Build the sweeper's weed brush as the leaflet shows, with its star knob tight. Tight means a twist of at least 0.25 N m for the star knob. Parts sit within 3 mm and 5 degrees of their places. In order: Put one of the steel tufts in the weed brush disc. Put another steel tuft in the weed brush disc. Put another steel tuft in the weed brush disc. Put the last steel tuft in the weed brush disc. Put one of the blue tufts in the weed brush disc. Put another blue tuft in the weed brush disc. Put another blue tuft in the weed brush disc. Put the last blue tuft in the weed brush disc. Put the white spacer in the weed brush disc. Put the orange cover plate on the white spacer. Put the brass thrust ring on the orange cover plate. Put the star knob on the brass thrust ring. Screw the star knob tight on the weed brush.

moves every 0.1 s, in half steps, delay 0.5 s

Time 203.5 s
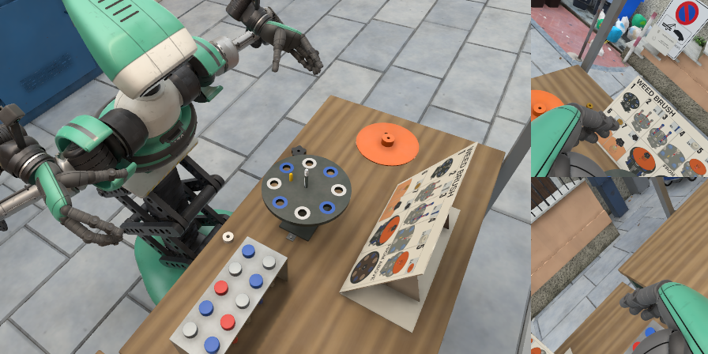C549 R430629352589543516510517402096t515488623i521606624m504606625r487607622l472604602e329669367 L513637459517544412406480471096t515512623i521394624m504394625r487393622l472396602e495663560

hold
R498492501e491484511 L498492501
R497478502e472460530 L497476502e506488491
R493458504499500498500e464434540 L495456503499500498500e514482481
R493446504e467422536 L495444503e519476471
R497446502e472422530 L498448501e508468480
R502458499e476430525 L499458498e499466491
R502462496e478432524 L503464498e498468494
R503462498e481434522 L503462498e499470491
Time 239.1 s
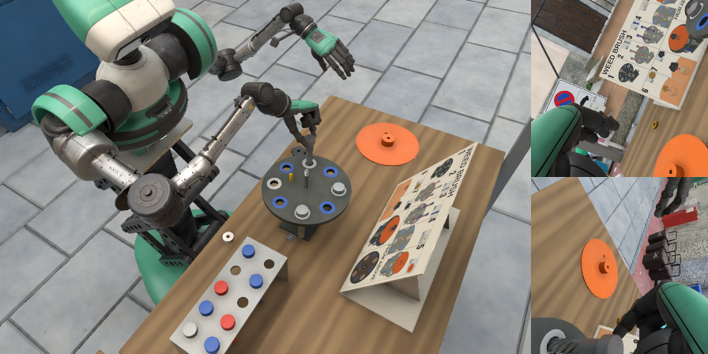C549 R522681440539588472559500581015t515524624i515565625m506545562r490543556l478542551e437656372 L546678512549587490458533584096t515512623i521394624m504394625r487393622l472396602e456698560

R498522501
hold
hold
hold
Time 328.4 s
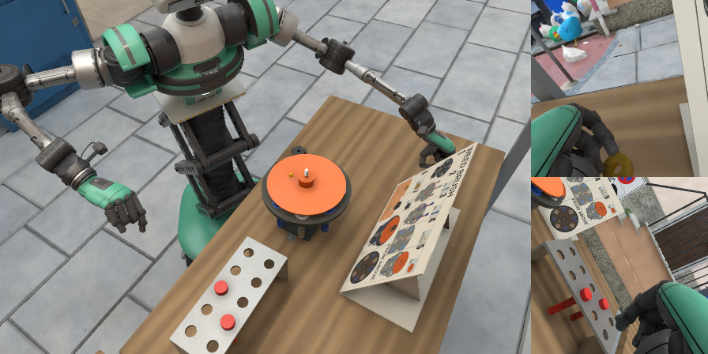C549 R416677371520587454592468479027t515518624i515576625m507544574r490540566l479539560e327642458 L617726448493596474402498520014t517475606i517434608m506456566r490459559l479459553e552682538

L406432486499538502500r499499499
L403440475499538502500m500500499
L401446467499538502500
L400448464499536502500
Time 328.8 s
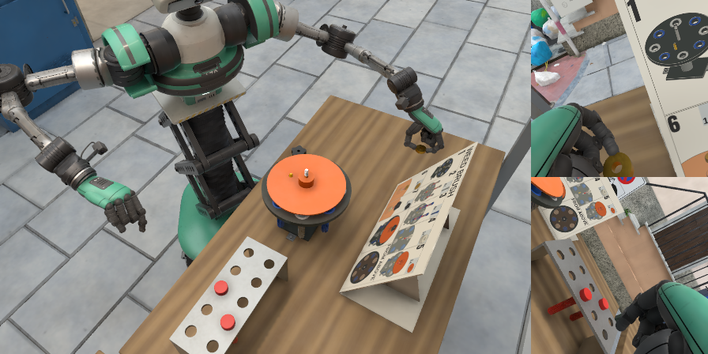C549 R416677371520587454592468479027t515518624i515576625m507544574r490540566l479539560e327642458 L603709453488596476410499543014t518474607i517434608m506455564r490458557l478458552e555677553

L399450463499536502500
L399452463500536500500e504500463
L398456461500536500500e502500453
L398464456499536502500
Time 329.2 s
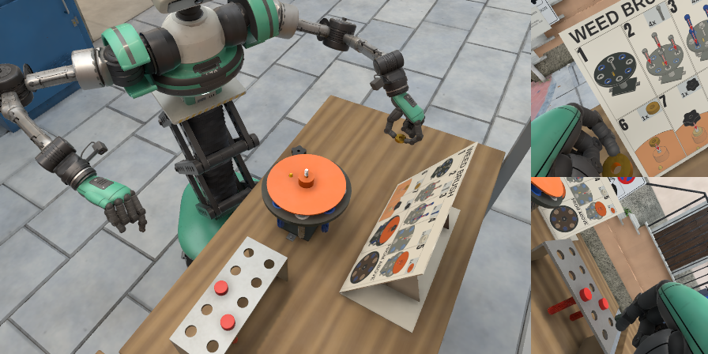C549 R416677371520587454592468479027t515518624i515576625m507544574r490540566l479539560e327642458 L584696450482596479423500564014t518474607i518435608m506455563r490457556l478458551e556673557

L398472452499536502500
L399482447499536502500
L399490443500536500500
L399496438498534499500
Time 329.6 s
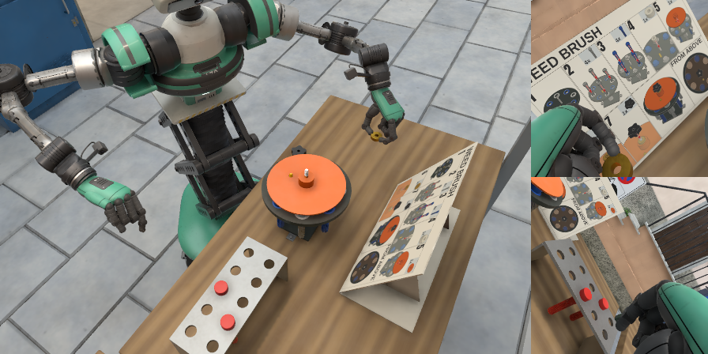C549 R416677371520587454592468479027t515518624i515576625m507544574r490540566l479539560e327642458 L564687443478596484442500581014t518474607i518435608m506455563r490457556l478458551e556673552

L399498438497534501500
L405500441497532501500
L413500446500530500500
L433508460500524500500
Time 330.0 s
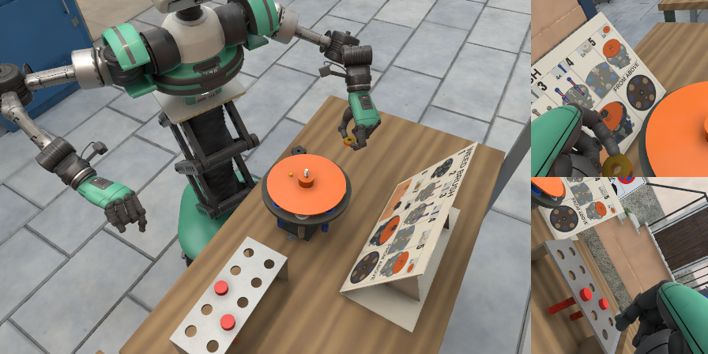C549 R416677371520587454592468479027t515518624i515576625m507544574r490540566l479539560e327642458 L543682434474596489463500593014t518474607i518435608m506455563r490457556l478458551e555675539

L462518478
L486522492497504501500
L500514500
hold
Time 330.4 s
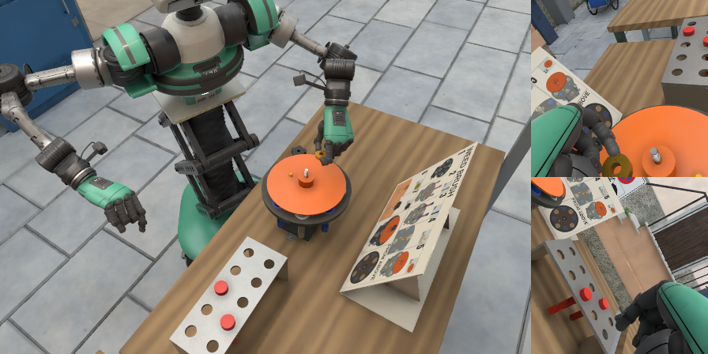C549 R416677371520587454592468479027t515518624i515576625m507544574r490540566l479539560e327642458 L524682422472596495486501599014t518474607i518435608m506455563r490457556l478458551e551677524

hold
hold
L497508501
L497516501
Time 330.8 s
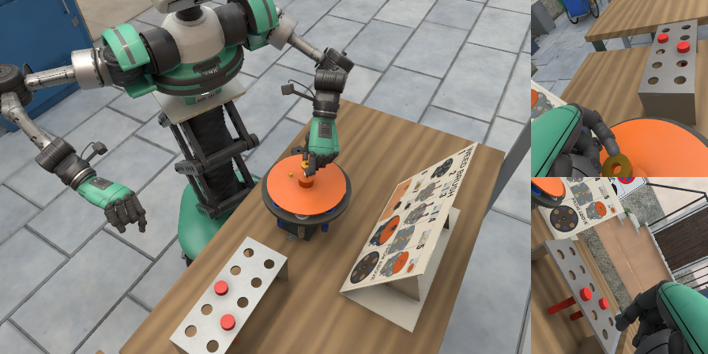C549 R416677371520587454592468479027t515518624i515576625m507544574r490540566l479539560e327642458 L516685418472596497495501600014t518474607i518435608m506455563r490457556l478458551e547678517

L497522501
L500518500
L500512500
hold
hold
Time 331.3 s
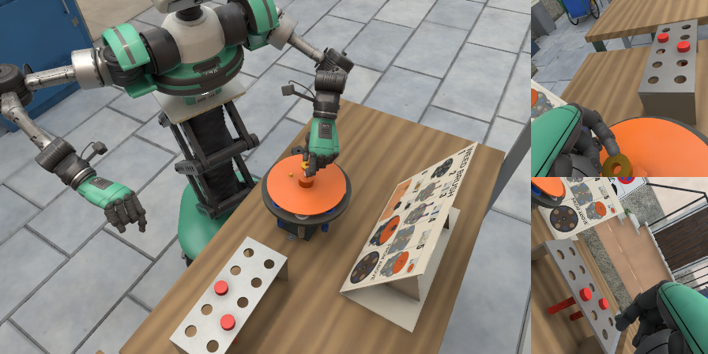C549 R416677371520587454592468479027t515518624i515576625m507544574r490540566l479539560e327642458 L516685418472596497494502600014t518474607i518435608m506455563r490457556l478458551e547678517

hold
L499510502
L499524502
L499530502
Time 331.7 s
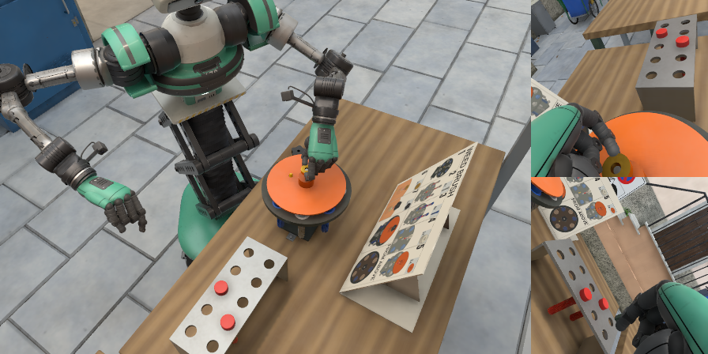C549 R416677371520587454592468479027t515518624i515576625m507544574r490540566l479539560e327642458 L516689418472596497494502600014t518474607i518435608m506455563r490457556l478458551e547680519

L502524501
L500512500
hold
hold
Lt499497499i500504499
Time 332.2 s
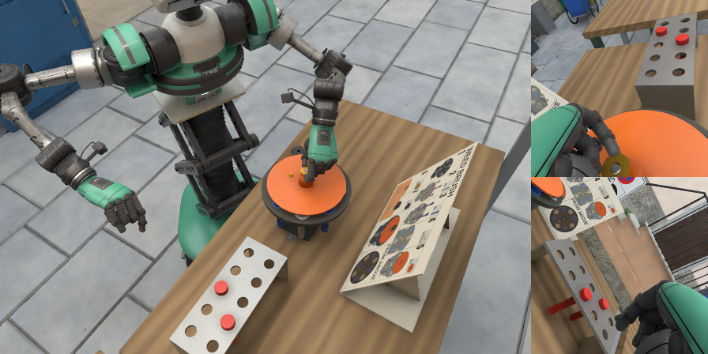C549 R416677371520587454592468479027t515518624i515576625m507544574r490540566l479539560e327642458 L516691418472596497494502600014t518474607i518435608m506455563r490457556l478458551e547681519

Lt500500501i500501500
Lt500501500i500499500
Lt500502500i500498500
Lt500503500i500498499
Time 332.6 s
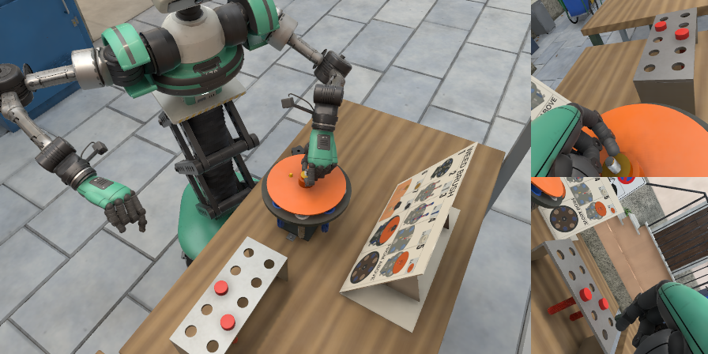C549 R416677371520587454592468479027t515518624i515576625m507544574r490540566l479539560e327642458 L516694418472596497494502600014t518474607i518435608m506455563r490457556l478458551e546682520

Lt500504500i500497499
Lt499509500i499491500m500501504r500501502l500502502
Lt498511500i499491500m500501506r501503504l500501503
Lt497510500m500500506r500502506l501503504
Lt499502500i499497500m500500506l501501505
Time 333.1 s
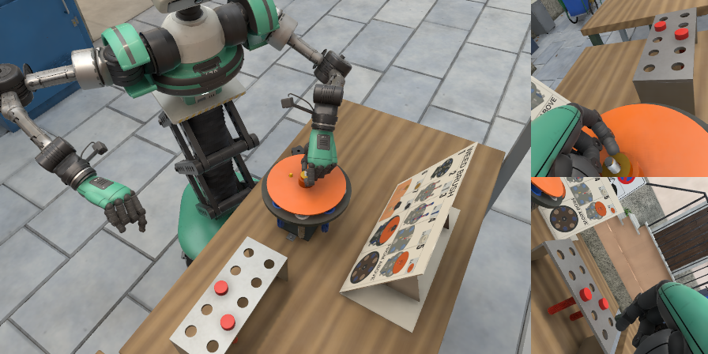C549 R416677371520587454592468479027t515518624i515576625m507544574r490540566l479539560e327642458 L516694418472596497494502600016t518475607i518433608m506455563r490457556l478458551e546682520

L503486502t500498499i499499500m500500505
L512462503m500501504r500500502l500500503
L530448516498506499500r500500502
L557454538498516496500r500500502
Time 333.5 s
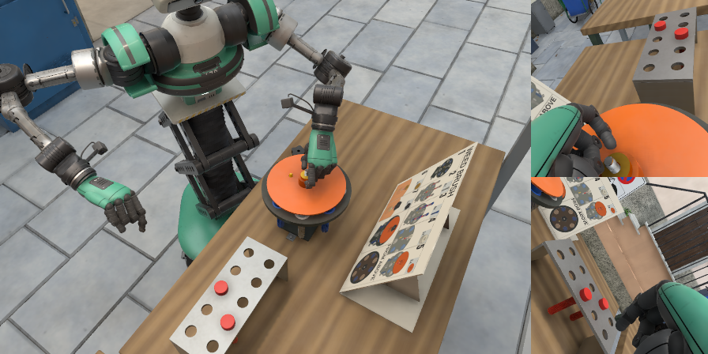C549 R416677371520587454592468479027t515518624i515576625m507544574r490540566l479539560e327642458 L516695418472596497494502600030t516485607i517424608m506456567r490460559l478460554e546682520

L576476561497524494500r500500502
L586494574495528492500e532484572
L585508580495530492500
L581514583496532491500
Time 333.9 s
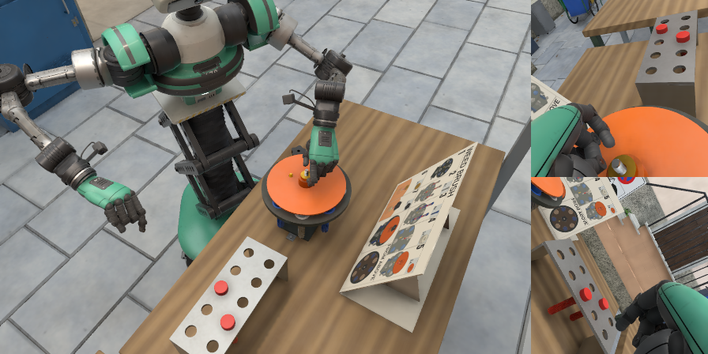C549 R416677371520587454592468479027t515518624i515576625m507544574r490540566l479539560e327642458 L518690418472596497494502600029t516484607i516423607m506457573r490460564l478461558e547681520

L559526588496536491500
L528540593497538489500
L492554593497538489500
L459562585497536489500
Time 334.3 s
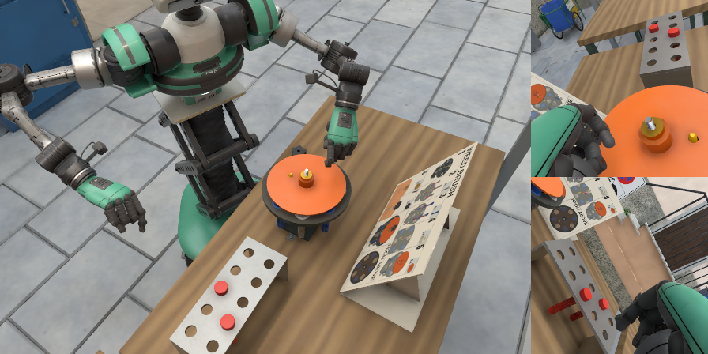C549 R416677371520587454592468479027t515518624i515576625m507544574r490540566l479539560e327642458 L532686430476597498511505599029t516484607i516423607m506457574r490460566l478461559e552678529

L440566578496532491500
L433566574496530491500
L431566573498530492500
L431566573498530492500
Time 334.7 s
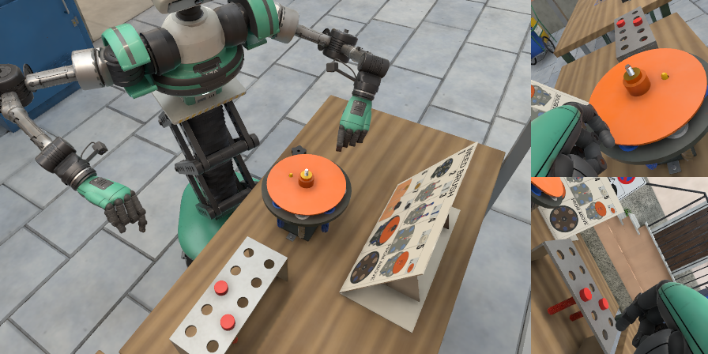C549 R416677371520587454592467479027t515518624i515576625m507544574r490540566l479539560e327642458 L542693448483598500535506594029t516484607i516423607m506457574r490460566l478461559e555676546

L435568571498530492500
L440570567498530492500
L451564555498526492500
L466554538499520495500
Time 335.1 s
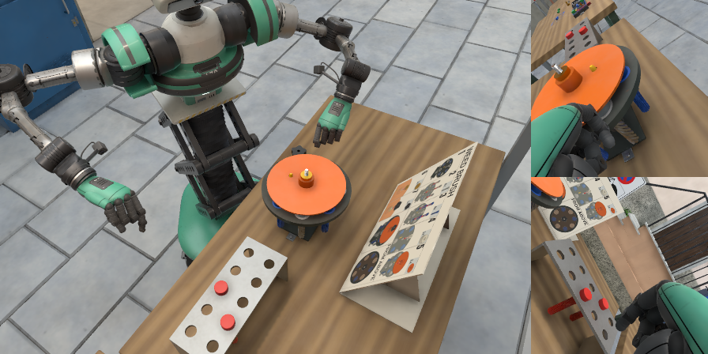C549 R416677371520587454592467479027t515518624i515576625m507544574r490540566l479539560e327642458 L533704462489599499553506585029t516484607i516423607m506457574r490460566l478461559e553675563

L482536522499512497500
L492518509
hold
hold
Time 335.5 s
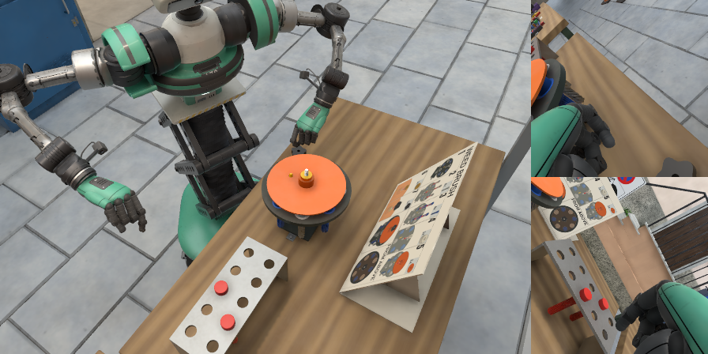C549 R416677371520587454592467479027t515518624i515576625m507544574r490540566l479539560e327642458 L519719477496600499571504570029t516484607i516423607m506457574r490460566l478461559e552669575

hold
Lt500500501i500499502m500500501
Lt501504508i500493510m499499512
Lt503513515i502483516m498489532
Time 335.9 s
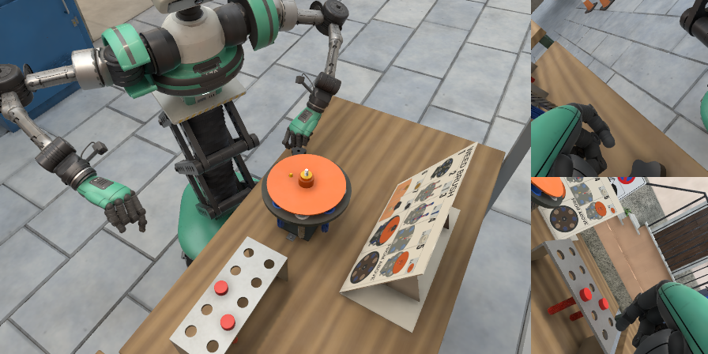C549 R416677371520587454592468479027t515518624i515576625m507544574r490540566l479539560e327642458 L516726481498600499576503565029t516484607i516423607m506457574r490460566l478461559e551668577

Lt498522514i505477513m499460546
Lt498522508i507482506m501441536
Lt499514502i506492501m502456516
Lt500505500i503498500m501475502
Lt500502500m500490500
Lm500494500
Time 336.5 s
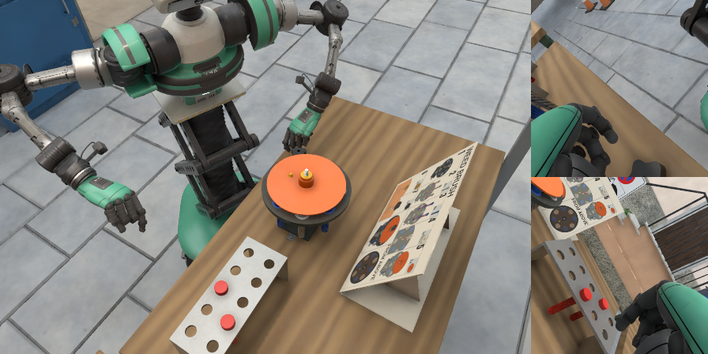C549 R416677371520587454592468479027t515518624i515576625m507544574r490540566l479539560e327642458 L516726481497600499576503565048t518493619i517408622m505452599r490460566l478461559e551668577

L502504501t499495501i500505501m500508500
L502512504500498500500t499489501i500510501m500512500
L503520506t500485501i500510500m500511500
L502524508t500488500m500511500
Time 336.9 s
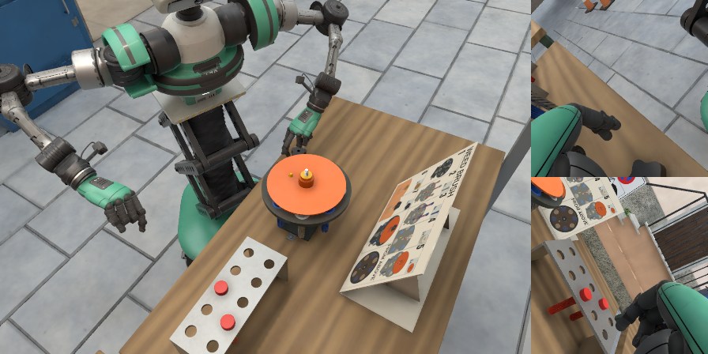C549 R416677371520587454592468479027t515518624i515576625m507544574r490540566l479539560e327642458 L516726481497600499576503565096t516511624i523395625m506397626r490460566l478461559e551668577

L503524506t500491500i501507499m500510500
L501524505500498500500i501503500m500505500
L501522503t500497500i500504500m500503500
L500520500t500500499i499500500
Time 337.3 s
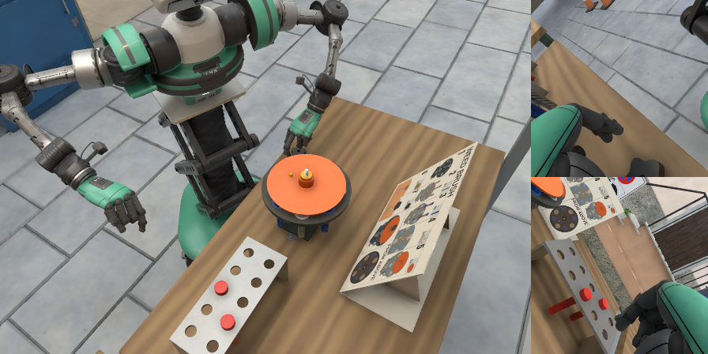C549 R416677371520587454592468479027t515518624i515576625m507544574r490540566l479539560e327642458 L516727482497600499575503566083t515503625i523405627m506404626r490460566l478461559e551668578

L500518500t500496500i500502500m500503499r500500499
L500516500t500499500m500501500r501500500
L500512500t500497500i500501500m500501500r501500500
L500506500t500501500i500503500m500499500r500500501
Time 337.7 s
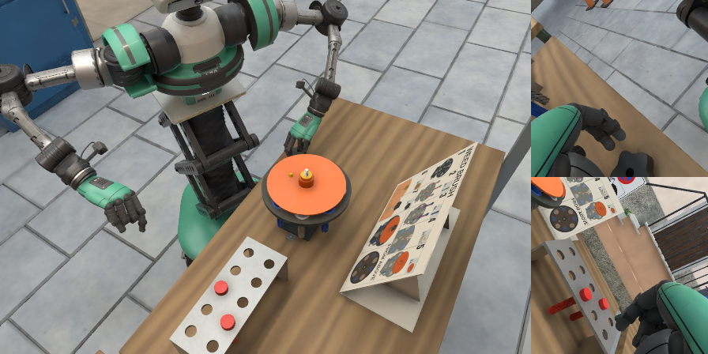C549 R416677371520587454592468479027t515518624i515576625m507544574r490540566l479539560e327642458 L516731483497600499575503566064t515492625i524412626m506414626r490460566l478461559e550668578

hold
Li500502500
hold
Lt500497500i500502500m500503500
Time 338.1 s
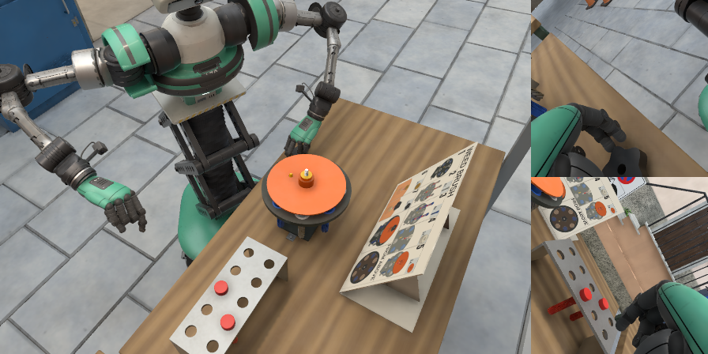C549 R416677371520587454592468479027t515518624i515576625m507544574r490540566l479539560e327642458 L516736483497600499575503567060t515490624i524413626m506416625r490460566l478461559e549670578

Lt500495500i500504500m500505500
Lt500495500i500505500
Lt500496500i500505500m500505500
Lt500496500i500505500m500505500
Lt500496500i500505500m500505500
Lt500496500i500506500m500505500
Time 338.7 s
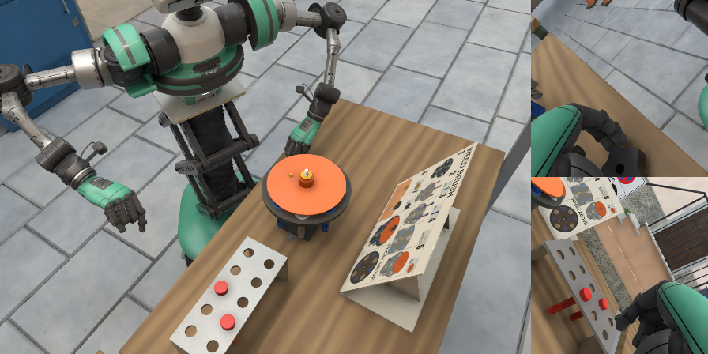C549 R416677371520587454592468479027t515518624i515576625m507544574r490540566l479539560e327642458 L516736483497600499575503567058t515490624i524416626m506416625r490460566l479461559e549671578

Lt500497500i500502500m500501500
Lt501489499i499504499m500504499r500500498l500500499
Lt501482497i499507499m500507498r500500497l501500497
L500496500t501481496i499509498m500508497r500500497
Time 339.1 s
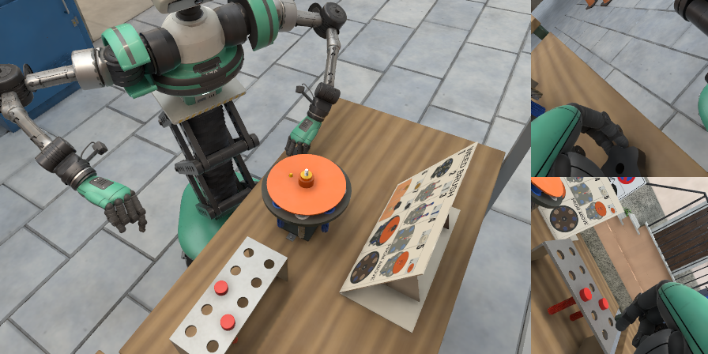C549 R416677371520587454592468479027t515518624i515576625m507544574r490540566l479539560e327642458 L516736483497600499575503567047t515484624i524422626m506423625r490460566l479461559e549671578

L501478498t501480496i499511498m500510497r500500497l501499497
L506456494500498500500r500500497
L512442484500486500500r500500497l500500498
L518438473500470500500r500500497l500500498
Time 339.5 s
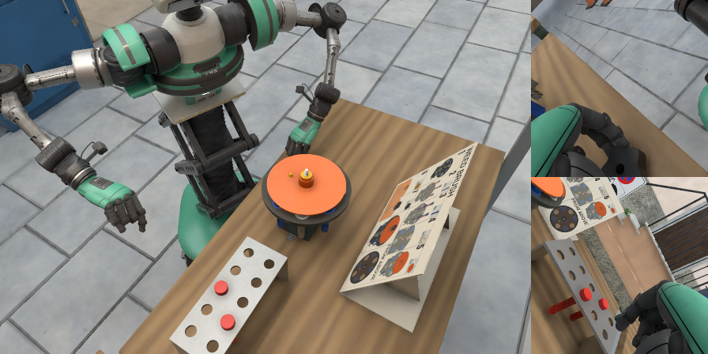C549 R416677371520587454592468479027t515518624i515576625m507544574r490540566l479539560e327642458 L516736483497600499575503567043t515483625i524424626m506424625r490460565l478461558e549671578

L523434465500454500500
L524430459500442500500r500499497l500499498
L526422452500432500500
L528414449502424501500
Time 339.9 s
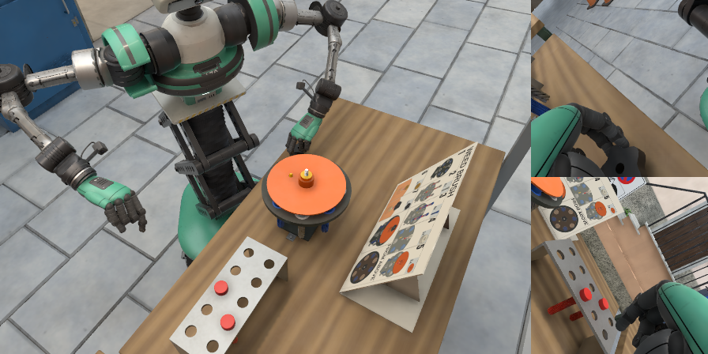C549 R416677371520587454592468479027t515518624i515576625m507544574r490540566l479539560e327642458 L517731482498600499574503567042t515482624i524425625m506425625r490460561l479460555e550669578

L524408447502418501500r499499499l500499499
L519406448502416501500
L514408453503414499500
L511408458503414499500r500499499
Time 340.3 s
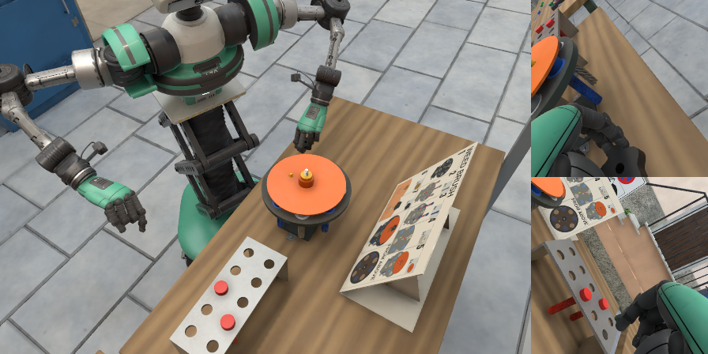C549 R416677371520587454592468479027t515518624i515576625m507544574r490540566l479539560e327642458 L522718475498600499548502588042t515482624i524425625m506425625r490460558l479460552e552663578

L506408462503416499500
L502410464502418501500e512486354
L499426469503430499500e515450376
L499442474503442499500e514436406
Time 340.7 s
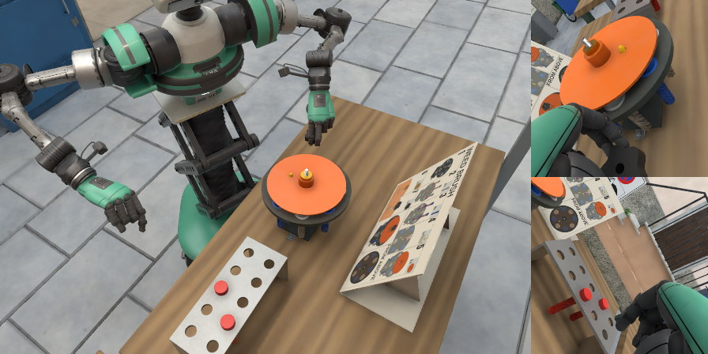C549 R416677371520587454592468479027t515518624i515576625m507544574r490540566l479539560e327642458 L527700465498600499495501600042t515482624i524425625m506425625r490459557l478459551e553671570

L495456476503448499500e517410431
L491466469502446501500e517376440
L486478457500442500500e506358439
L480488444499438502500e484364425
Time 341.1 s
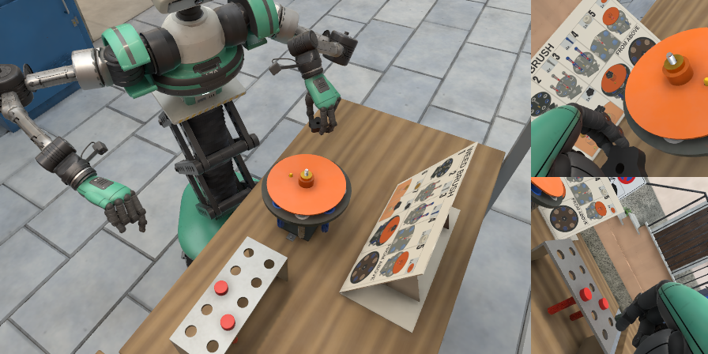C549 R416677371520587454592468479027t515518624i515576625m507544574r490540566l479539560e327642458 L528682457498600499441499581042t515482624i524425625m506425625r490458556l478458551e555677544

L475494432500430500500e459372408
L474496422500422500500e434382396
L475496416500420500500e413400391
Re501502498 L476498414500422500500e400426397
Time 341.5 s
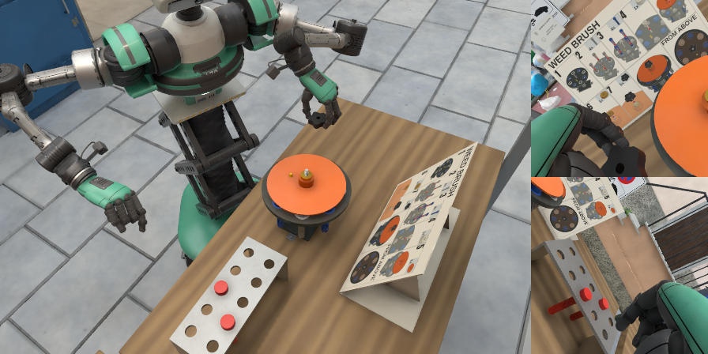C549 R416677371520587454592468479027t515518624i515576625m507544574r490540566l479539560e327642458 L527674452499600501416498554042t515482624i524425625m506425625r490458556l478458551e558659528

L480498421500428500500e398448410
L481498431500438500500e400466422
L486498445498450499500e414484438
L489500456498462499500e429494456
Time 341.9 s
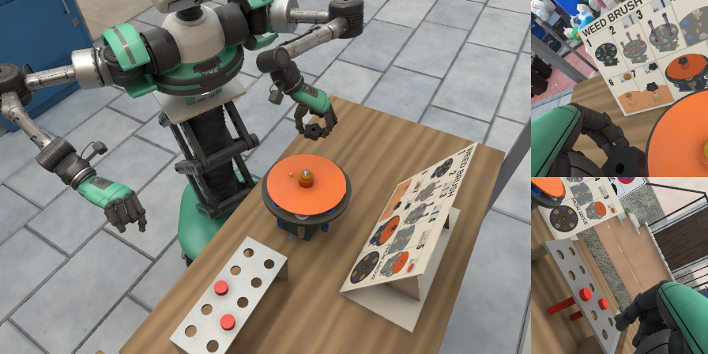C549 R416677371520587454592468479027t515518624i515576625m507544574r490540566l479539560e327642458 L522673438498600501400498507042t515482624i524425625m506425625r490458556l478458551e551634510

L495510474498476499500e454498473
L498522487e477498489
L501518498e491496495
L503508499499500502500e498498499
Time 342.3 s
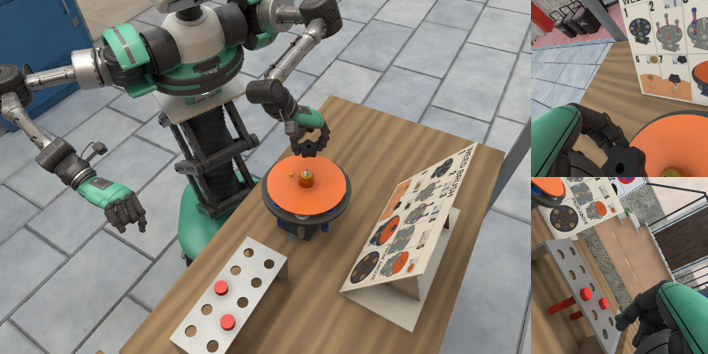C549 R416677371520587454592468479027t515518624i515576625m507544574r490540566l479539560e327642458 L518673423498600501408499461042t515482624i524425625m506425625r490458556l478458551e531622492

L500500500
hold
hold
hold
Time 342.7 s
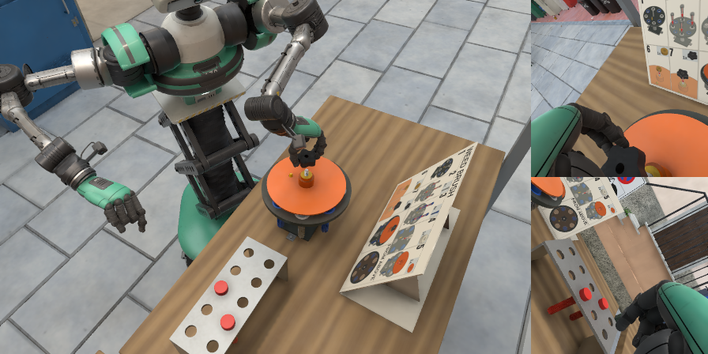C549 R416677371520587454592468479027t515518624i515576625m507544574r490540566l479539560e327642458 L517676418499600501414499448042t515482624i524425625m506425625r490458556l478458551e520621485

L501512503
L501524505
L503528506
L502524504
L502522501
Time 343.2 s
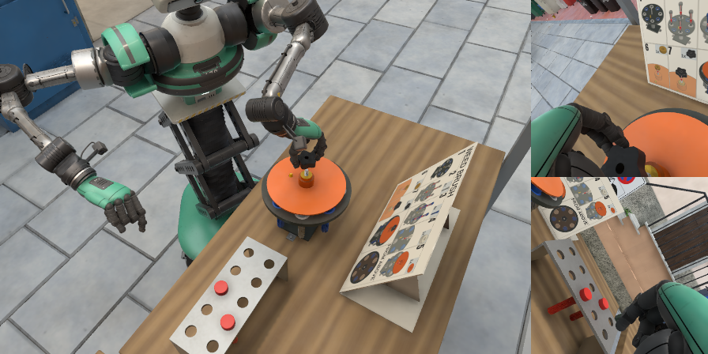C549 R416677371520587454592468479027t515518624i515576625m507544574r490540566l479539560e327642458 L517676418498600500415499448042t515482624i524425625m506425625r490458556l478458551e520621485

L499520502
hold
hold
hold
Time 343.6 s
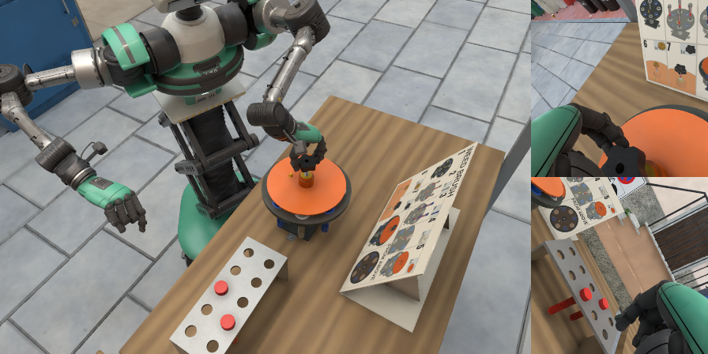C549 R416677371520587454592468479027t515518624i515576625m507544574r490540566l479539560e327642458 L517680418498600500414499448042t515482624i524425625m506425625r490458556l478458551e522622485

L498506499499500497500
L498512499499502495500
L497512501498508496500
L497504501498518499500
